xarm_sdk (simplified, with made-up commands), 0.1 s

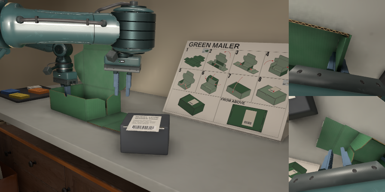R 484 -194 968, 5 11 -99, -59 81 6, 25. L 485 133 884, 0 -1 -100, 4 100 -1, 8. Base. Camera -121 -818 1159, 73 64 -23, 66 -75 0
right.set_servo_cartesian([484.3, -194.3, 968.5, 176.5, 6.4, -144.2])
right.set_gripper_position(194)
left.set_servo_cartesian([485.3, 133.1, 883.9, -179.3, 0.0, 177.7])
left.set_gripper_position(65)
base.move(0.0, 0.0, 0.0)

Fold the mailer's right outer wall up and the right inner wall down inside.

right.set_servo_cartesian([485.2, -215.7, 967.5, 177.3, 3.0, -160.1])
right.set_gripper_position(101)
left.set_servo_cartesian([485.0, 134.3, 880.9, -179.0, -0.3, 177.8])
left.set_gripper_position(36)
base.move(0.0, 0.1, 0.0)
